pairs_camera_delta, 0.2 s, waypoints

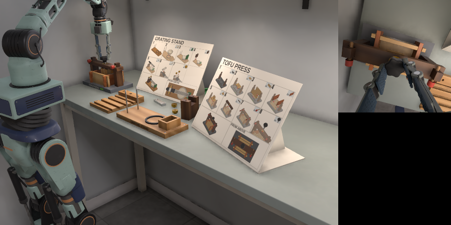R -351 -308 2007, 5 93 37, 96 5 -26, 39. Base. Camera 612, -5 -93 -37

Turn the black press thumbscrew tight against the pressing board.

position x=+2 y=+2 z=+1 rotation rx=+2.4 ry=+47.9 rz=+19.1 grip=-10 | base forward=+0 left=+0 turn_left=+0.0
